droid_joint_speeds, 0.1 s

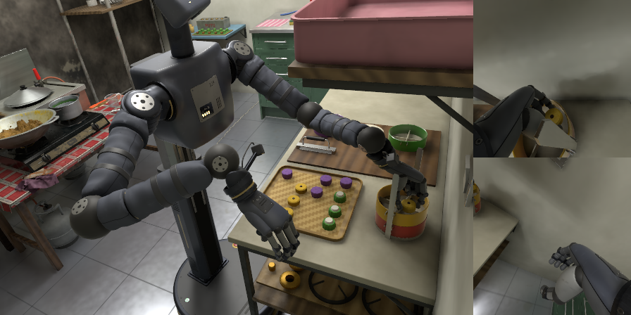R joints 54 62 -45 116 -126 81 -136, 539 -295 245, 0 0 -100, 100 0 0, 47, tips 15 16 124, 21 78 125, 4 79 125, -12 79 122, -28 81 109. L joints 52 8 -42 65 9 -77 76, 721 105 115, 14 -25 -96, -80 -59 4, 20, tips 15 -22 124, 15 -71 125, 7 -43 68, -10 -41 61, -22 -40 55. Torso joints 779. Base. Camera 858 -731 833, -56 62 -55, 79 60 -14

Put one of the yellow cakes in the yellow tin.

[0.00, 0.01, 0.00, 0.00, 0.00, 0.00, 0.00, 0.50, 0.000, 0.000, 0.000, 0.000, 0.000, 0.000, 0.000, 0.000, 0.000, 0.000, 0.000, 0.000, 0.000, 0.000, 0.000, -0.10, -0.04, -0.03, -0.21, -0.09, 0.26, 0.05, 0.94, 0.000, 0.000, 0.000, 0.000, 0.000, 0.000, 0.000, 0.000, 0.000, 0.000, 0.000, 0.000, 0.000, 0.000, 0.000, 0.000, 0.000, 0.000, 0.00]
